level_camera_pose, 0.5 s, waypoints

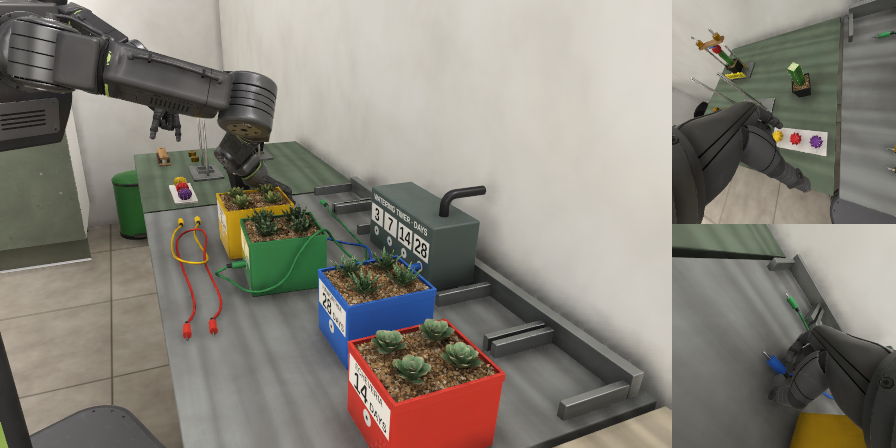R -136 473 1176, 8 99 -14, 87 0 49, 11, tips 14 23 90, 15 56 91, 5 36 62, -8 34 55, -18 33 50. L -431 303 1306, 0 95 -30, -44 -27 -86, 53, tips 12 5 105, 12 -84 105, 5 -37 63, -8 -34 55, -18 -33 50. Base. Camera 1300, 0 38 92, 100 -1 0
R466618544508599486587500549011t500500500i500500500m500500500r500500500l500500500 L392576577500595470456473414053t500500500i500500500m500500500r500500500l500500500 B500500500

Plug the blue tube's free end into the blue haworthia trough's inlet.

R466620544508599487587500549011 L392576577500595470456473414052
